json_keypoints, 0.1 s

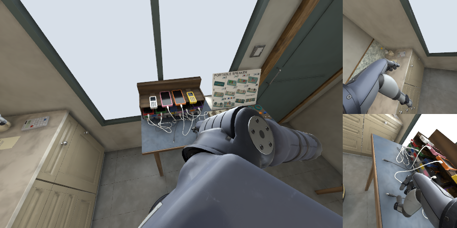R 207 -511 38, 3 8 -100, 98 18 4, 7, tips 17 31 106, 18 63 108, 6 43 74, -10 40 66, -22 39 59. L 607 60 520, 0 0 -100, -100 0 0, 96, tips 15 12 123, 21 -106 124, 4 -106 125, -13 -107 122, -28 -104 102. Base. Head -53 50. Camera 97 -61 758, 39 -51 -76, -79 -61 0
{"right": {"points": [203.9, -521.2, 157.5, 193.9, -513.8, 37.4, 220.8, -509.0, 38.6], "thumb": [17.0, 30.9, 106.4], "index": [17.7, 63.3, 108.1], "middle": [6.1, 43.3, 74.2], "ring": [-10.1, 40.3, 65.7], "little": [-21.7, 39.5, 59.2]}, "left": {"points": [607.5, 60.1, 640.2, 549.4, 60.1, 520.2, 665.4, 60.1, 520.1], "thumb": [15.1, 12.0, 123.1], "index": [21.1, -105.6, 124.2], "middle": [4.0, -106.2, 125.3], "ring": [-12.6, -106.9, 121.5], "little": [-28.1, -104.4, 102.2]}, "base": [0.0, 0.0, 0.000], "head": [-0.917, 0.868]}

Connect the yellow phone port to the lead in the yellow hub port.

{"right": {"points": [200.4, -520.9, 146.2, 189.3, -515.9, 26.0, 215.8, -507.0, 27.2], "thumb": [17.1, 30.8, 106.4], "index": [17.1, 63.5, 108.7], "middle": [6.0, 43.5, 74.5], "ring": [-10.1, 40.3, 65.6], "little": [-21.1, 39.6, 58.7]}, "left": {"points": [607.8, 59.9, 639.8, 549.8, 59.9, 519.8, 665.8, 59.9, 519.8]}, "base": [0.0, -0.2, 0.000]}
